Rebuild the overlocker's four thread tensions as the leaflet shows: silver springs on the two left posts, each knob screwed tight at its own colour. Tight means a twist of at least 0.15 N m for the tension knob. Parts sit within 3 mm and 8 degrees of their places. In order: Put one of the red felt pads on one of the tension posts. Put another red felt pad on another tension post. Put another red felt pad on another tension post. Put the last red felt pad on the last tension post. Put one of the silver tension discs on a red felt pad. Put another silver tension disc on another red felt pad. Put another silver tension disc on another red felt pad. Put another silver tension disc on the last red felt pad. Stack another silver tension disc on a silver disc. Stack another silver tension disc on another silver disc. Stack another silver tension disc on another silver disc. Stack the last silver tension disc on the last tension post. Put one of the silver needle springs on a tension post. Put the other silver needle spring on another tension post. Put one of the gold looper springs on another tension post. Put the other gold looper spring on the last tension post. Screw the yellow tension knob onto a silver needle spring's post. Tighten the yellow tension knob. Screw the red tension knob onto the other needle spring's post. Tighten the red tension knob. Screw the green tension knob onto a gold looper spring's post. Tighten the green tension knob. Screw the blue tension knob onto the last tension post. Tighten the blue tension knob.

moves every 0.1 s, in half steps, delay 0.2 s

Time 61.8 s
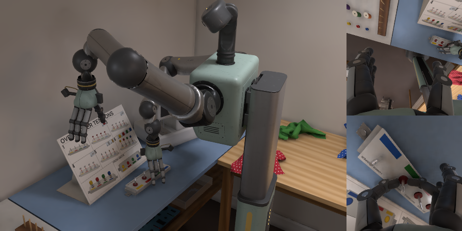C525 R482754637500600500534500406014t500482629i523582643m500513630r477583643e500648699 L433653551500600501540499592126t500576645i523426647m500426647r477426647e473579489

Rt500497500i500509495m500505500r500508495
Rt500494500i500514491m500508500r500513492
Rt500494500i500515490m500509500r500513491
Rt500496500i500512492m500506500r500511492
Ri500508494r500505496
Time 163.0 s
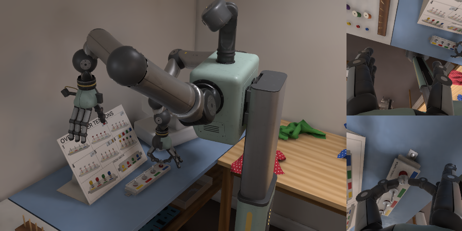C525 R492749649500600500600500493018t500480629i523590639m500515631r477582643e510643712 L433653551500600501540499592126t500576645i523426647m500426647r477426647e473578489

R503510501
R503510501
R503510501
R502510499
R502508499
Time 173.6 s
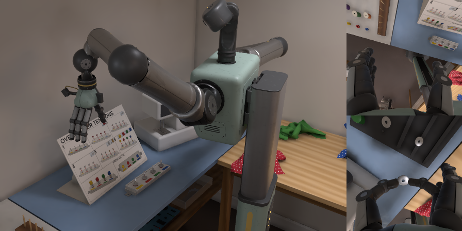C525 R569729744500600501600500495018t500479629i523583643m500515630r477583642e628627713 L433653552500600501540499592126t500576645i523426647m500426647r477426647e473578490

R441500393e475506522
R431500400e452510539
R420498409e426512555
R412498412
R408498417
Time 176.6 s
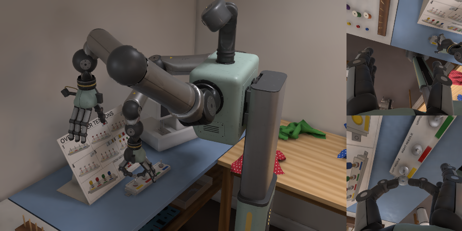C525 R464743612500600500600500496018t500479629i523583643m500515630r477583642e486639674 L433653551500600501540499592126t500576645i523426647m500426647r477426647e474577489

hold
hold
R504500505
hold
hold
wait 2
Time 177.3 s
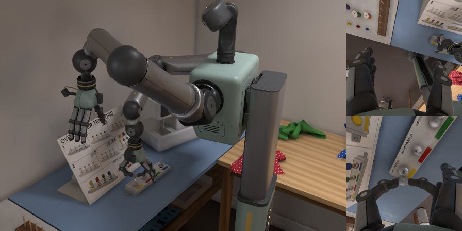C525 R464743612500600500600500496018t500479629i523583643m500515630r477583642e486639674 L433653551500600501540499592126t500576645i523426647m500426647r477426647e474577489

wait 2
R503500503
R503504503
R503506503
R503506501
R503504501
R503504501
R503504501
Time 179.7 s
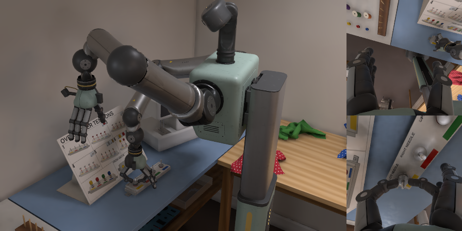C525 R465752612500600500600500496018t500479629i523583643m500515630r477583642e486645673 L433653551500600501540499592126t500576645i523426647m500426647r477426647e474577489

hold
hold
hold
hold
Rt500502499m500498499
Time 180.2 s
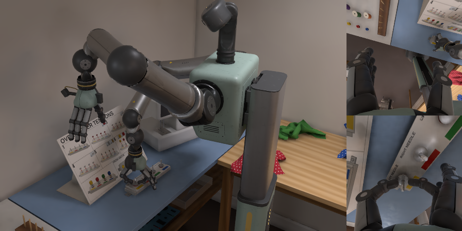C525 R465753612500600500600500496018t500479629i523583643m500515630r477583642e486645673 L433653551500600501540499592126t500576645i523426647m500426647r477426647e474577489

Rt500500499m500499500
Rt500499500m500501500
hold
Rt500498500m500502500
Rt500498500m500502500
Rt500495500i500508495m500507500r500508496
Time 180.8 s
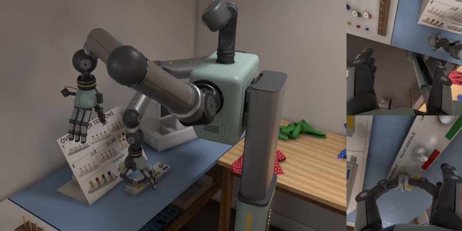C525 R465753612500600500600500496019t500479629i523583643m500516630r477583642e486645673 L433653551500600501540499592126t500576645i523426647m500426647r477426647e474577489

Rt500494500i500513492m500509500r500512493
Rt500496500i500513491r500513492
Ri500511492r500512491
Ri500508494
Rr500506495
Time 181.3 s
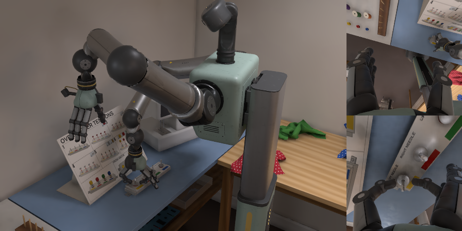C525 R465753612500600500600500496032t500474629i523594636m500524630r477593637e486645673 L433653551500600501540499592126t500576645i523426647m500426647r477426647e474577489

Ri500503497
hold
R503486501i500501499
R503468501
R509444511
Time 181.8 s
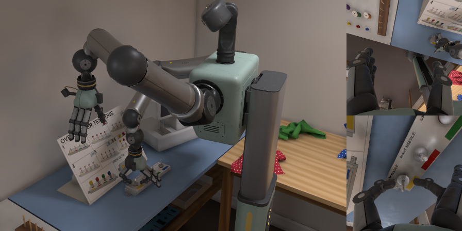C525 R465753612500600500600500496035t500473629i523601630m500526630r477602629e486645673 L433653551500600501540499592126t500576645i523426647m500426647r477426647e474577489

R524424529500502500500
R542426554500504500500
R560450580502506499500
R572472597502508499500e547474595
R577480603500508500500e560478600
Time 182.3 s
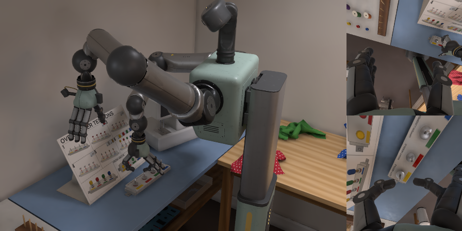C525 R469738618499600500600501495035t500473629i523602629m500526630r477602629e489636683 L433653551500600501540499592126t500576645i523426647m500426647r477426647e474577489

R576480602499506498500e570478598
R576480602499506498500
R576482600502506499500
R575484598502506499500
R576490600499506498500
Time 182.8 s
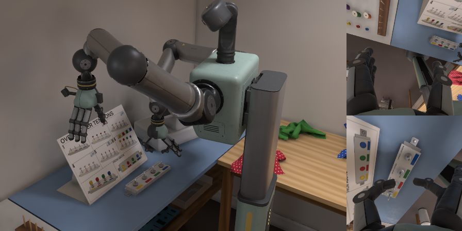C525 R489732646500600500599500488035t500473629i523602629m500526630r477602629e507630710 L433653551500600501540499592126t500576645i523426647m500426647r477426647e473577489

R577494603500506500500e635490575
R576496602502506499500e639492560
R576498602502506499500e656500548
R577500599500508500500e666502533
R582500595500508500500e678510514
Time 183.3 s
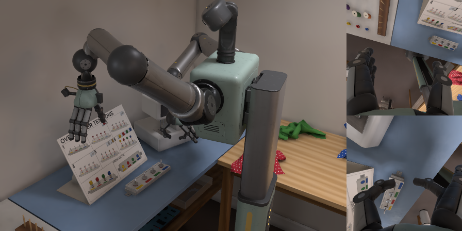C525 R509729673500600500598500483035t500473629i523602629m500526630r477602629e541627732 L433652552500600501540499592126t500576645i523426647m500426647r477426647e473577489

R587498590502506499500
R592500588502506499500
R593500581500508500500
R596500577502508499500
R598500581502506499500e627494436
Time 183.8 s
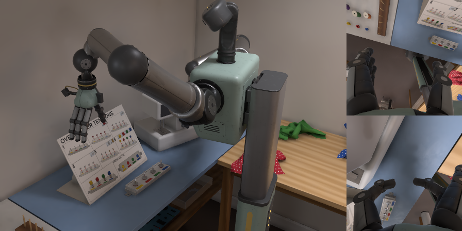C525 R532729699500600500597500477035t500473629i523602629m500526630r477602629e591631733 L433652552500600501540499592126t500576645i523426647m500426647r477426647e473577489

R597500584502506499500e600466440
R590498589502506499500
R578496594502506499500
R574500601502506499500
R569504605502506499500e520498482
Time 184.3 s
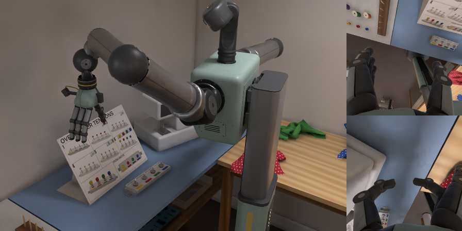C525 R558729722500600500595500470035t500473629i523602629m500526630r477602629e624629716 L433652552500600501540499592126t500576645i523426647m500426647r477426647e473577489

R566512604500508500500e506502495
R561524602500508500500e489504509
R559538596502506499500e479502521
R556550591502506499500e471510528
R543558571502506499500
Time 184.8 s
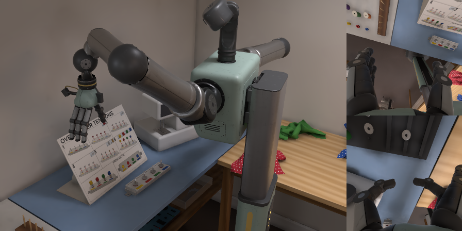C525 R576732751500600499593500464035t500473629i523602629m500526630r477602629e628627712 L433653552500600501540499592126t500576645i523426647m500426647r477426647e473577490

R525564541
R513558518
R503540503503502501500
R501520497
R502506495
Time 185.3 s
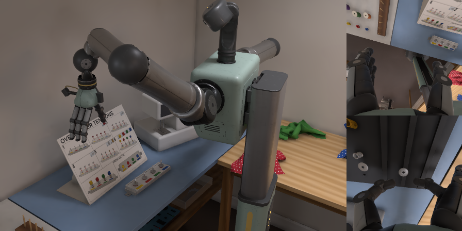C525 R586749768500600499592500461035t500473629i523602629m500526630r477602629e619630720 L433652552500600501540500592126t500576645i523426647m500426647r477426647e473577489

hold
R501498497
hold
hold
hold
R498498495
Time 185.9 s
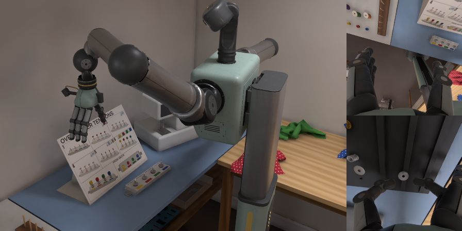C525 R586752768500600500592500460035t500473629i523602629m500526630r477602629e618630721 L433652552500600501540500592126t500576645i523426647m500426647r477426647e473577489

hold
hold
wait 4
R503506497
R503514497
R501516497
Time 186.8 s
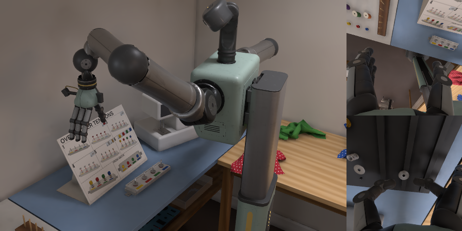C525 R585752767500600500592500460035t500473629i523602629m500526630r477602629e618630721 L433652552500600501540500592126t500576645i523426647m500426647r477426647e473577489

R501516497
R501512497
R501508497
hold
hold
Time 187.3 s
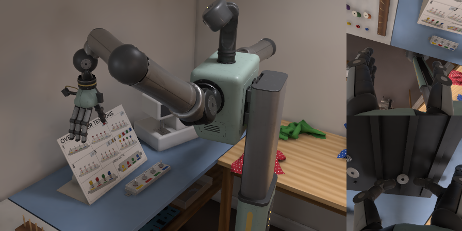C525 R586756767500600500592500460035t500473629i523602629m500526630r477602629e615631722 L433652552500600501540500592126t500576645i523426647m500426647r477426647e473577489

hold
Rt500503500m500497500
Rt500505500m500495500
hold
Rm500495500
Rt500503500m500495500
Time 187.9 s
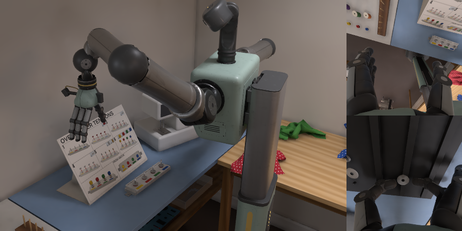C525 R586757767500600500592500460028t500476629i523602629m500522630r477602629e615631723 L433652552500600501540499592126t500576645i523426647m500426647r477426647e473577489

Rm500495500
Rt500503500m500495500
Rt500503500m500495500
Rt500499500m500500501
Rt500501499i500498501m500497499r500498501
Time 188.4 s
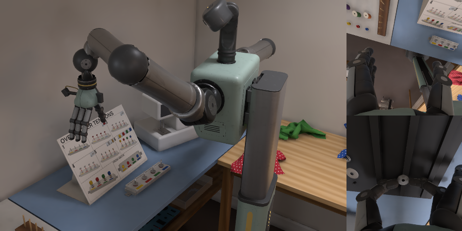C525 R586757767500600500592500460020t500479629i523602629m500516631r477602629e615631723 L433652552500600501540500592126t500576645i523426647m500426647r477426647e473577489

Rt500502498i500494505m500495497r500494505
Ri500494505r500494505
R502496499t500504499i500494505m500495498r500494505
R502492499i500494505r500494505
R501482497i500493505r500493505
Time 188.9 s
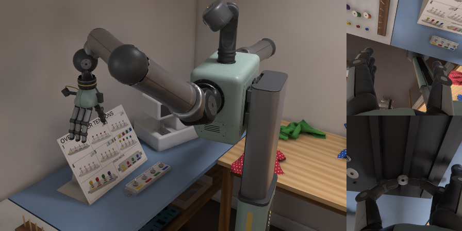C525 R586757767500600500592500460019t500479629i523597633m500515630r477597634e615631723 L433652552500600501540500592126t500576645i523426647m500426647r477426647e473577490

R501466497i500493504r500493504e521500484
R496440491t500503498i500493504m500494497r500495503
R488414477i500493504r500495503
R477408453r500494503
R460422426e539490465
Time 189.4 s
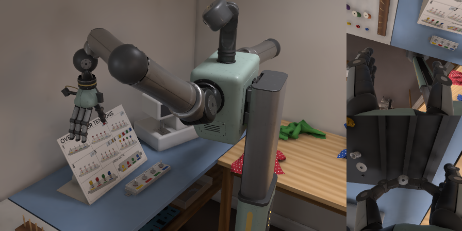C525 R585747766499600500592501460018t500480629i523588640m500515631r477588640e620631719 L433652552500600501540500592126t500576645i523426647m500426647r477426647e473577489

R447442406i500497502r500496502e529496472
R441460399e517498484
R437474394e504500494
R436486391e494506507
R435494393498498501500
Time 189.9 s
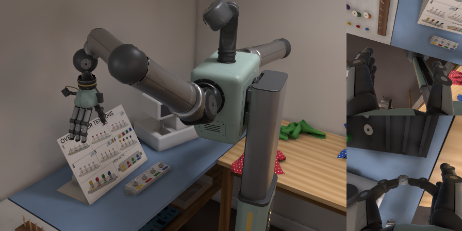C525 R572730744500600501592501460018t500480629i523582643m500515631r477582643e630628711 L433652552500600501540500592126t500576645i523426647m500426647r477426647e473577490

R429498396
R421498402
R412498408e412512564
R409500414e392518566
R405500416
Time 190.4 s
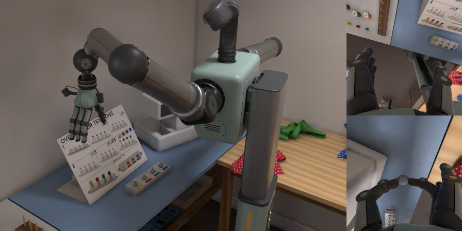C525 R552729717500600501592500461018t500480629i523582643m500515631r477582643e621628718 L433652552500600501540500592126t500576645i523426647m500426647r477426647e473577490

R407498419
R408498417
R411498410
R415498404498500501500e325504511
R420498400e313480490
